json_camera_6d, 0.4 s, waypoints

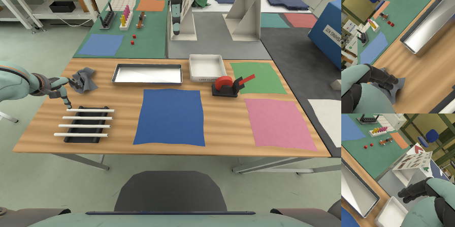R 12 -211 279, 0 51 86, 0 -86 51, 81, tips 13 -10 103, 18 89 104, 3 90 105. L -380 -69 502, 0 52 86, 1 86 -52, 81, tips 13 10 103, 18 -89 104, 3 -90 105. Base. Head 0 52. Camera 1345, 0 -51 -86
{"right": {"position": [0.012, -0.211, 0.279], "rotation": [-1.000, -0.003, -0.002, 0.002, -0.860, 0.510], "gripper": 0.081, "thumb": [0.013, -0.010, 0.103], "index": [0.018, 0.089, 0.104], "middle": [0.003, 0.090, 0.105]}, "left": {"position": [-0.380, -0.069, 0.502], "rotation": [1.000, -0.011, 0.010, 0.015, 0.855, -0.518], "gripper": 0.081, "thumb": [0.013, 0.010, 0.103], "index": [0.018, -0.089, 0.104], "middle": [0.003, -0.090, 0.105]}, "base": [0.000, 0.000, 0.000], "head": [-0.001, 0.900]}

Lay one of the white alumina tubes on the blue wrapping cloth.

{"right": {"position": [0.012, -0.211, 0.278], "rotation": [-1.000, -0.004, -0.003, 0.002, -0.861, 0.509], "gripper": 0.081, "thumb": [0.013, -0.010, 0.103], "index": [0.018, 0.089, 0.104], "middle": [0.003, 0.090, 0.105]}, "left": {"position": [-0.375, -0.066, 0.505], "rotation": [1.000, 0.002, 0.002, 0.000, 0.856, -0.516], "gripper": 0.081, "thumb": [0.013, 0.010, 0.103], "index": [0.018, -0.089, 0.104], "middle": [0.003, -0.090, 0.105]}, "base": [0.000, 0.000, 0.000], "head": [0.000, 0.899]}
